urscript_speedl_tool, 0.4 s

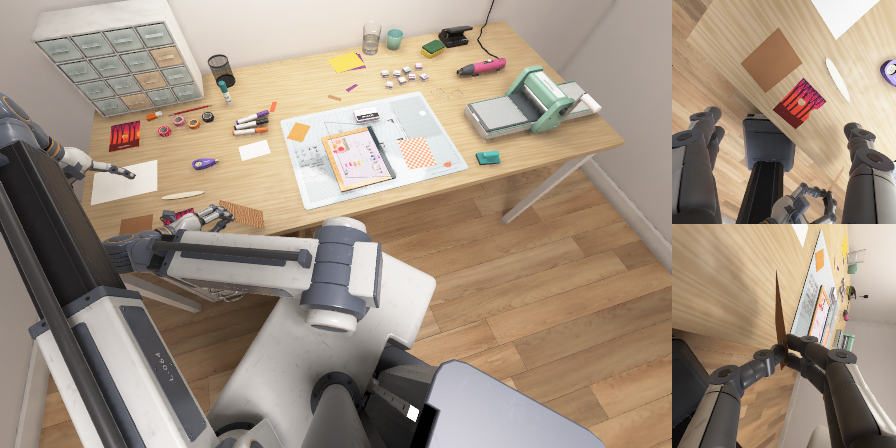R -299 663 347, 52 58 63, 37 -81 45, 0, tips 0 -6 143, 12 7 146, -12 7 146. L -568 573 362, 0 100 0, 48 0 88, 126, tips 0 75 145, 12 -74 147, -12 -74 147. Camera 799, 0 89 45, 100 0 0

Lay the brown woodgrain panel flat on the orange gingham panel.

speedl(in_tool([0.003, 0.230, 0.135, 0.02, -0.45, 0.33]), a=5) # right
rq_move(255) # right
set_thumb([0.000, 0.000, 0.000]) # right
set_index([0.000, 0.000, 0.000]) # right
set_middle([0.000, 0.000, 0.000]) # right
speedl(in_tool([0.000, 0.000, 0.000, 0.00, 0.00, 0.00]), a=5) # left
rq_move(0) # left
set_thumb([0.000, 0.000, 0.000]) # left
set_index([0.000, 0.000, 0.000]) # left
set_middle([0.000, 0.000, 0.000]) # left
